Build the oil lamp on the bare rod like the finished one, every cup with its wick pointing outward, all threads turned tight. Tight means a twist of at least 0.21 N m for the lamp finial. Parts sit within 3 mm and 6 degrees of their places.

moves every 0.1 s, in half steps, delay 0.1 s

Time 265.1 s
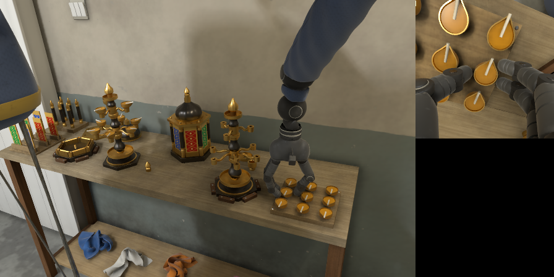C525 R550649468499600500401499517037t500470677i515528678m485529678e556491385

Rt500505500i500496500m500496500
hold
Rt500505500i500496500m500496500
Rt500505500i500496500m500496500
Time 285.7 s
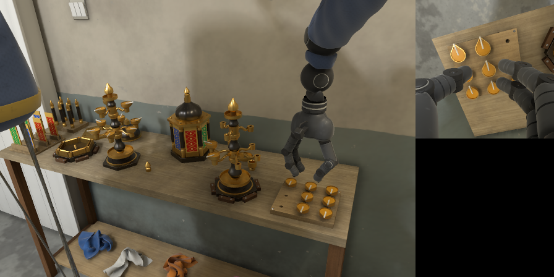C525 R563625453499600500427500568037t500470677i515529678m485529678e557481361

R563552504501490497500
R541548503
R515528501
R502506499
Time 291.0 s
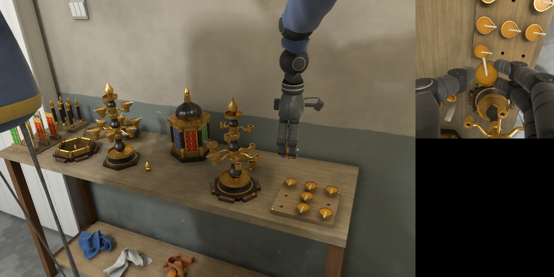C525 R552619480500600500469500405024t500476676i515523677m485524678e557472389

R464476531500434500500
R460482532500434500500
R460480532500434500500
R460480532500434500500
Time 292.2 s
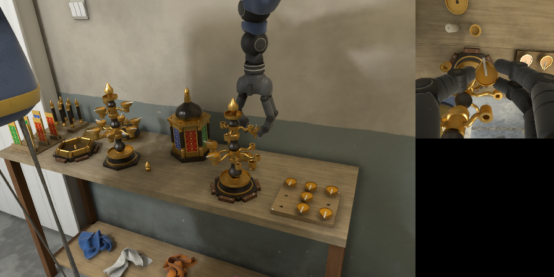C525 R528610500500600500592500462024t500476676i515523677m485524678e552463412

R442496522500460500500
R442502515500486500500
R458502508
hold
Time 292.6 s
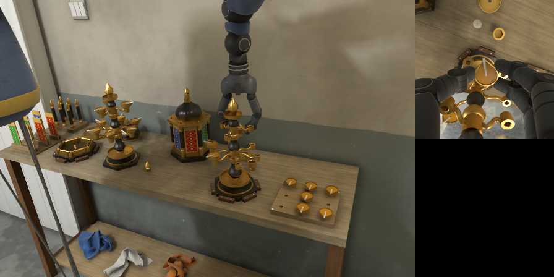C525 R516611504501600500599499485024t500476676i515523677m485524678e549462420

hold
hold
R490500501
R482502504501498502500
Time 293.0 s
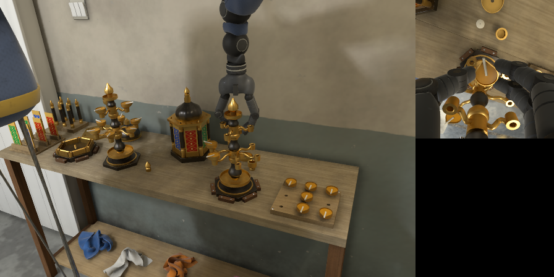C525 R516611504500600500599500485024t500476676i515523677m485524678e549462420

R477504506503498501500
R472506505
R472506505502500499500
R478504503
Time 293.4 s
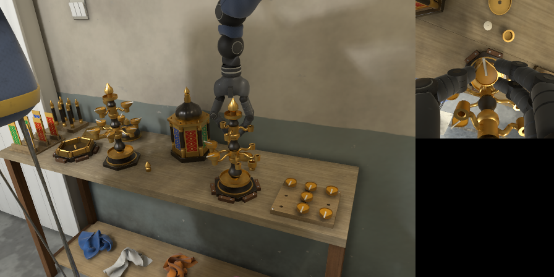C525 R511613505500600501599501486024t500476676i515523677m485524678e549464422

R485506501502500499500t500517494i500485495m500485495
R494508500
R497508499
R498506501
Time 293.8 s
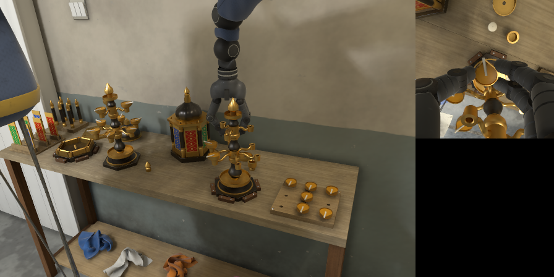C525 R509615505500600502599500486024t500476676i515523677m485523677e548466423

R498504501
hold
hold
hold
R498502501
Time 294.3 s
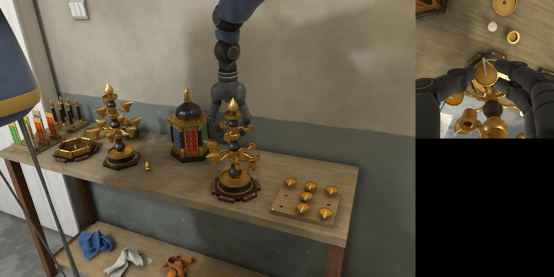C525 R509616505500600502599500486024t500476676i515523677m485523677e548467423

R498508501
R498510501
R500508500
R500504500
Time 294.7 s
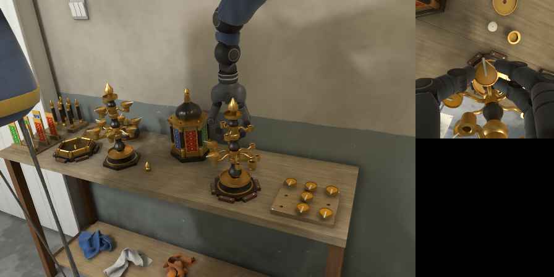C525 R509617505500600502599500486024t500476676i515523677m485523677e548468424

R500500500
R500498500
hold
hold
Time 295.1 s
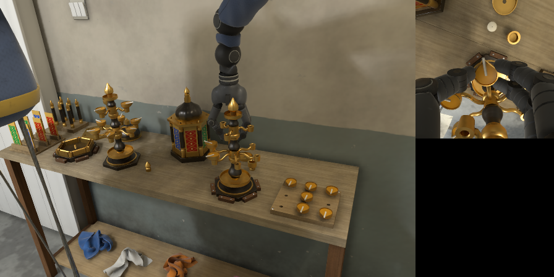C525 R510618505500600502599501486024t500476676i515522677m485523677e548468423

hold
Rt500510497i500492498m500492498
R496498499t500501500i500499500m500499500
Rt500499500i500501500m500501500
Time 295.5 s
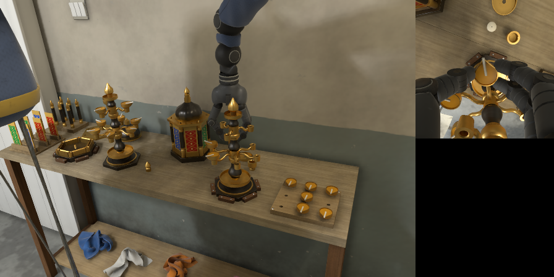C525 R510618505500600502599500486025t500476676i515523678m485523677e548468423

Rt500498500i500502500m500503500
R496498499t500497500i500503500m500503500
hold
hold
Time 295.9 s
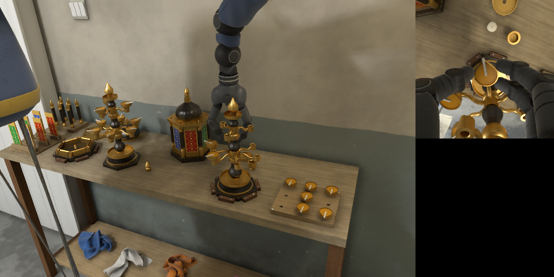C525 R510618505500600502599500486031t500472676i515526678m485527678e548468423

Rt500498500i500502500m500501500
Ri500502500m500501500
Ri500502500m500501500
R498486501t500499500m500501500
R498464501
R509450503500510500500
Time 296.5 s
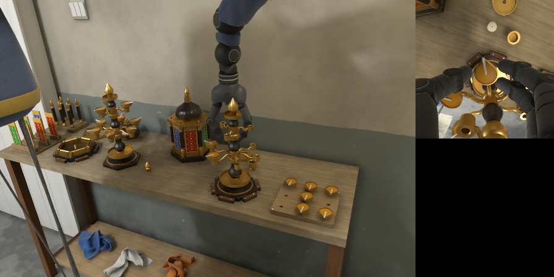C525 R510617505500600502599500486036t500470677i515529678m485528678e548468423

R530452507500530500500
R546466506500548500500
R552484504500560500500
R554496499498566501500
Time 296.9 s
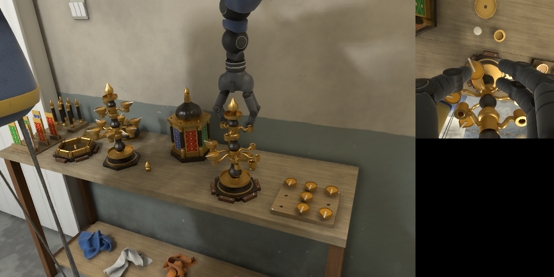C525 R517608506500600503592501461036t500470677i515529678m485529678e550464419

R552502493498566501500
R553504488499566498500e508518474
R551506481499566498500
R545508476501566497500
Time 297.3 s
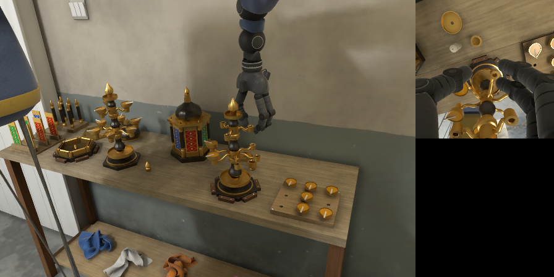C525 R529609504501600501563500422036t500470677i515529678m485529678e552468413

R543514471502566499500
R542514467500566500500
R538514462500564500500
R535516461499564498500e508526461
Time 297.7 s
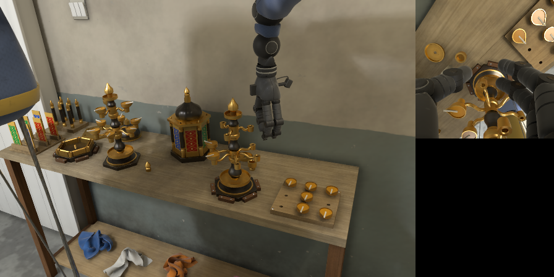C525 R539613498501600501519501402036t500470677i515529678m485529678e554473404

R535516459500566500500e507526460
R533518459500566500500e506524462
R532518458500566500500
R530520456500566500500
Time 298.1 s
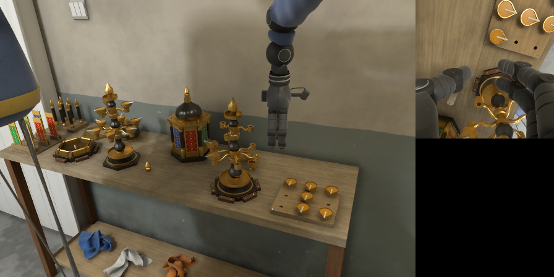C525 R547617489501600500471501404036t500470677i515529678m485529678e556478395

R529518454500566500500
R529518454499566498500
R525520456499566498500
R526520458500566500500
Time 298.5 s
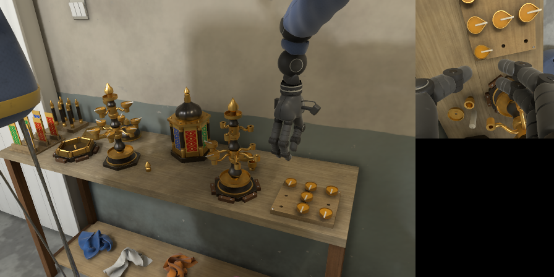C525 R553622480501600500429500429036t500470677i515529678m485529678e556483385

R524522458502566499500e500524462
R524522458502566499500e499520460
R520524459500566500500e497526467
R519524464500566500500e496530470
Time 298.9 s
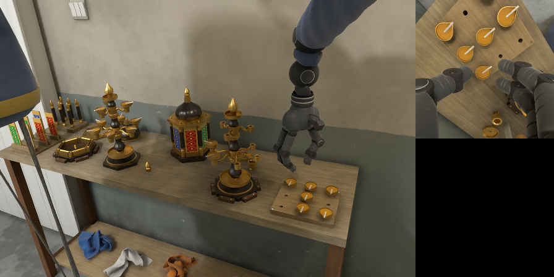C525 R559627471500600500404500471036t500470677i515529678m485529678e556488376

R518528466500566500500e496526470
R515532470502554499500
R514538472501532497500
R510530480499514498500
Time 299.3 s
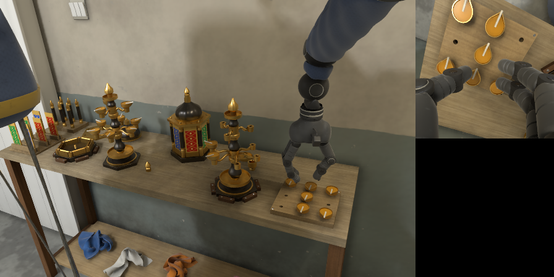C525 R563634464500600500401500513036t500470677i515529678m485529678e556493370

R501514491
hold
hold
hold
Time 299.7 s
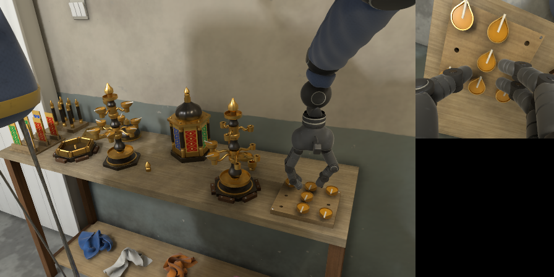C525 R564638462500600500401500517036t500470677i515529678m485529678e555496369

hold
R497516497
R496532495500502500500
R496540495500504500500
R497536497
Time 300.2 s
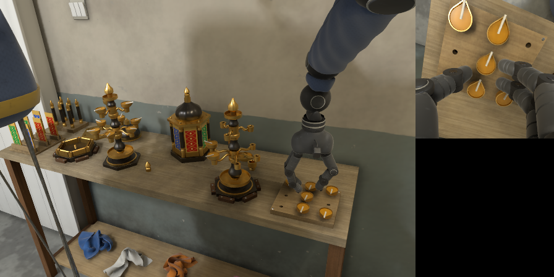C525 R564641462500600500401500517036t500470677i515529678m485529678e555498370

R497528497
R497520499502500499500
R497510499
hold
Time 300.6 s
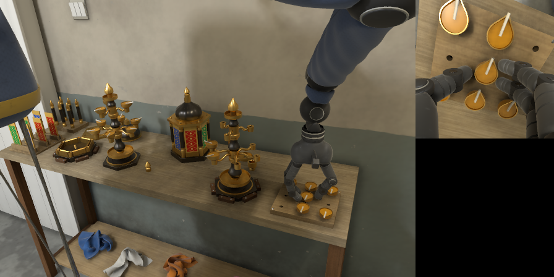C525 R564648461500600500402500518036t500470677i515529678m485529678e554501371

hold
Rt500504500i500496500m500496500
Rt500505500i500495500
Rt500505500m500496500
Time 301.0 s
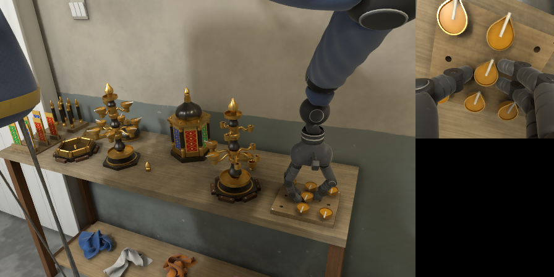C525 R564649461500600500402500518033t500472677i515527678m485527678e554502370

Rt500505500i500495500m500495500
Rt500500499i500495500m500499500
Rt500504499i500497499m500498499
Rt500512496i500493497m500492497
Rt500519493i500488495m500487495
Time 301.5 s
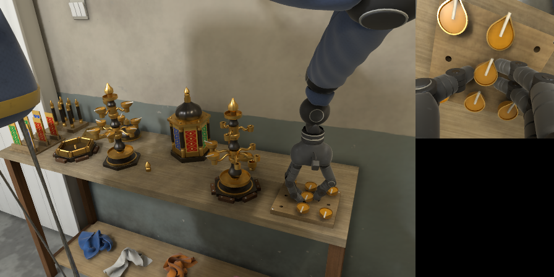C525 R564649461500600500402500518027t500474677i515523678m485524678e554502370

Rt500519492i500486495m500486495
Rt500519493m500486496
Ri500486495
hold
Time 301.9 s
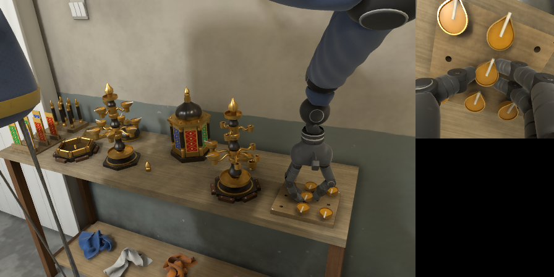C525 R564649461500600500402500518024t500477676i515523678m485524677e554502370

Rt500518493m500485495
R498494501e501508497
R498478501
R494460500
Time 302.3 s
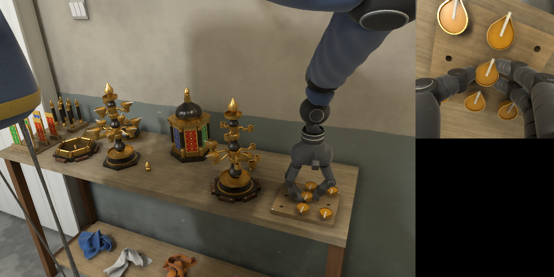C525 R564649461500600500402500518024t500477676i515523678m485524678e554502370

R481438500500496500500
R463432498500490500500
R443430500500482500500
R425434498498476501500
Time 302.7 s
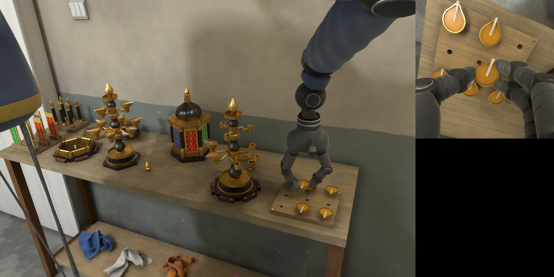C525 R559636461501600501401501514024t500477676i515523678m485524678e555497366

R415438499498474501500e505472496
R413444500498474501500
R410446501499474503500
R407448500499474503500
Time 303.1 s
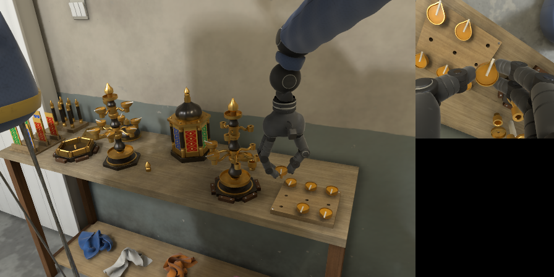C525 R542624461501600501400501494024t500477676i515523678m485524678e556491364

R408450502498474501500
R406452502498474501500
R404458509498474501500e503488533
R408468514501476502500e499492542
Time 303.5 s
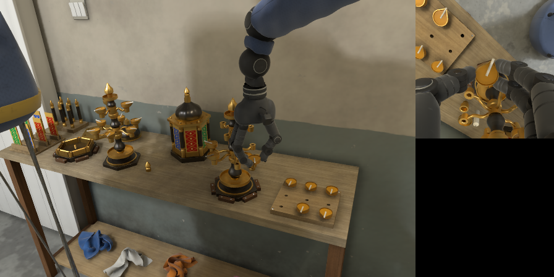C525 R523614461501600501403501476024t500477676i515523678m485524678e557489366

R420480519501484502500
R438494517
R468498511498498501500
R487498504
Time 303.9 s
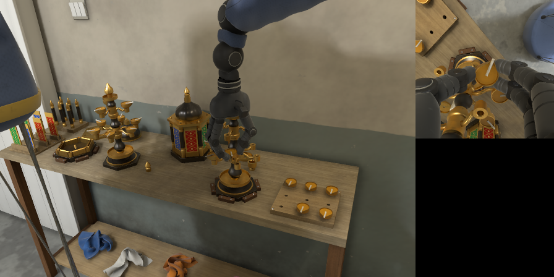C525 R508611465501600501406501466024t500477676i515523678m485524678e557488375

hold
hold
R503500501
R508502504
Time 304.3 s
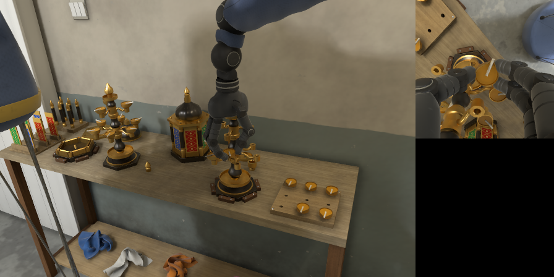C525 R508611465500600500406501466024t500477676i515523678m485524678e557488377

R517506507
R522508509499500503500
R520506508
R513504506
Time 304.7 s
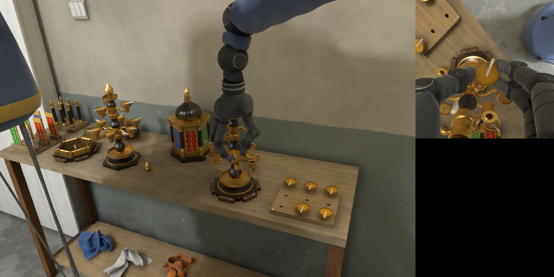C525 R512613467499600500406499466024t500477676i515523678m485524678e557489376

R506506504
R501506502
R498508501
R497508499
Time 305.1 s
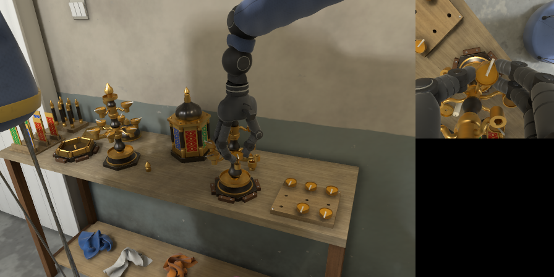C525 R513615467499600500406499466024t500477676i515523678m485524678e556490376

hold
hold
hold
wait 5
R497504499
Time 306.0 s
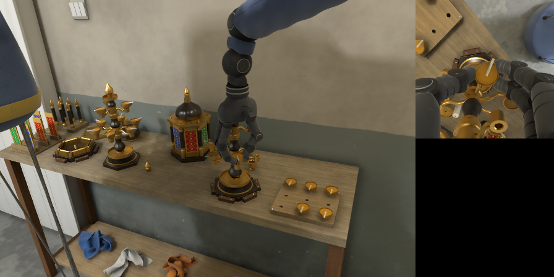C525 R513616467499600500406499466024t500477676i515523678m485524678e556491376

R497510499499502498500
R497510499
R497508499500502500500
hold
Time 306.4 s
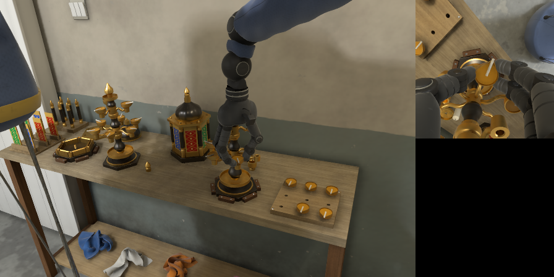C525 R514618467500600500406500467024t500477676i515523678m485524678e556492377

hold
hold
Rt500516495i500487496m500487496
Rt500507498i500494498m500494498
Rt500499500i500501500m500501500
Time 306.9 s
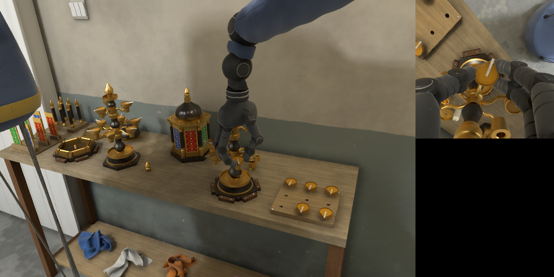C525 R514619467499600500406499467024t500476676i515523677m485523677e556492377

Rt500499500i500502500m500502500
Rt500498500i500503500m500503500
Rt500497500i500503500m500503500
R496498499
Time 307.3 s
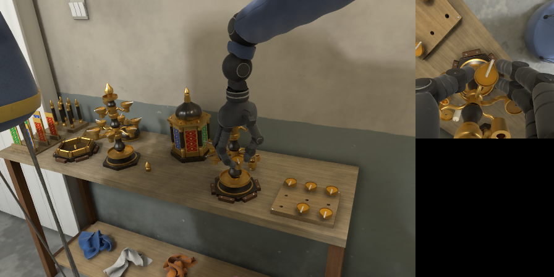C525 R514619467499600500406499467030t500474676i515525678m485526678e556492377

Ri500502500
Rt500498500i500502500
Rm500501500
hold
Rt500499500
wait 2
R498482501
R497460499500498500500e504476492
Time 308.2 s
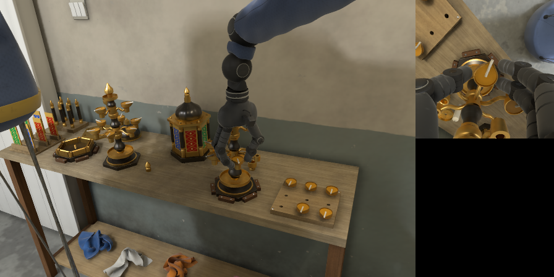C525 R513619467499600500406499467036t500470676i515529678m485529678e556492377

R514448485500504500500e504466475
R539452466500514500500
R568472471500522500500
R591500495500528500500
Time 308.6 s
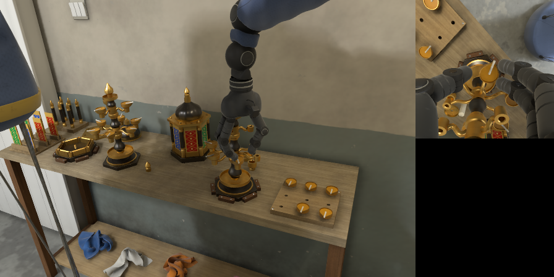C525 R518610464500600500404500471036t500470676i515529678m485529678e557486370

R598524522499530498500
R594538536499528498500
R582548542499526498500e498520537
R575558547501528497500
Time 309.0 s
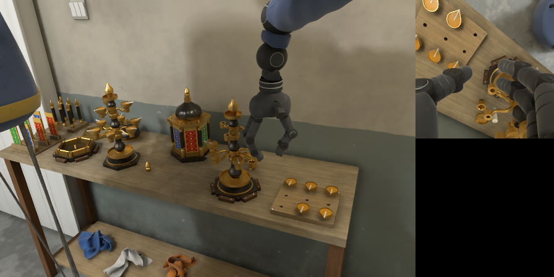C525 R537614466499600500400499491036t500470676i515529678m485529678e557488368

R563566550501528497500
R555574551501528497500
R539570546501522496500
R521562531501514496500
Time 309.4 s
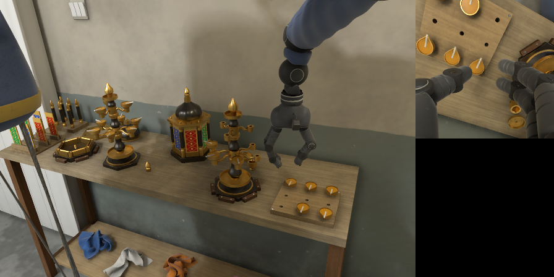C525 R552628476499600500401499512036t500470676i515529678m485529678e555495379

R508538516
R499514504
hold
hold
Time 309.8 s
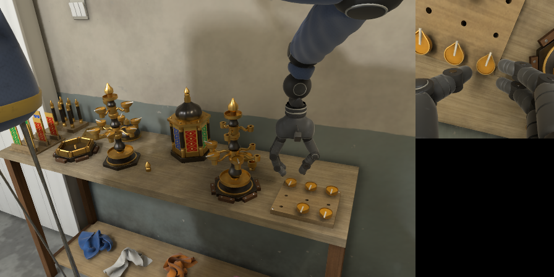C525 R556638481500600499402500518036t500470676i515529678m485529678e554500385

hold
hold
hold
R497498503
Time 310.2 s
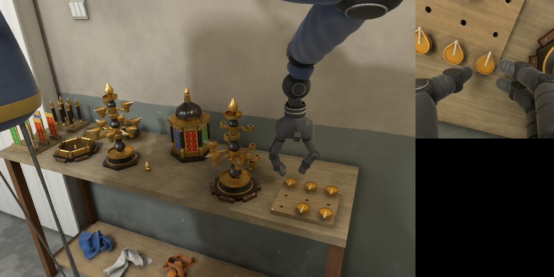C525 R556637481500600500402500518036t500470676i515529678m485529678e554500385

hold
hold
hold
R499514498
R501532497e495516510
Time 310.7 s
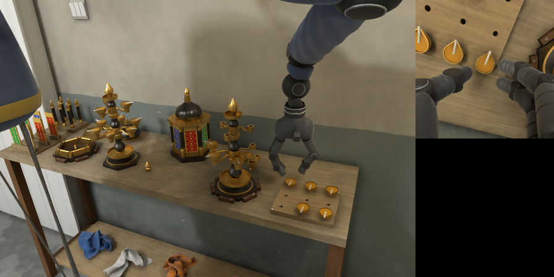C525 R556638481500600500402500518036t500470676i515529678m485529678e554500385

R499540498501500502500e494520513
R498536501
R497528499
R497518499
